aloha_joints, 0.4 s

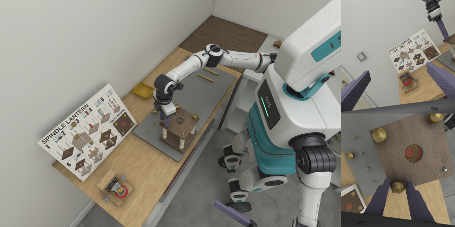R joints 100 3 -92 51 -81 95 -161, 570 -29 203, 0 0 -100, -48 88 0, 38. L joints -10 35 58 116 108 -75 114, 418 418 315, 83 -55 -7, -53 -75 -40, 128. Torso joints 396. Base. Camera 553 500 1012, -1 -58 -82, -100 0 2
[-0.180, 0.605, 1.007, 2.023, 1.886, -1.315, 1.986, 1.00, 1.741, 0.057, -1.604, 0.894, -1.421, 1.658, -2.805, 0.29, 0.396, 0.000, 0.000, 0.000]

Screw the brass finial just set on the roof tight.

[-0.180, 0.605, 1.007, 2.022, 1.886, -1.315, 1.986, 1.00, 1.741, 0.055, -1.605, 0.892, -1.421, 1.658, -2.804, 0.14, 0.396, 0.000, 0.000, 0.000]
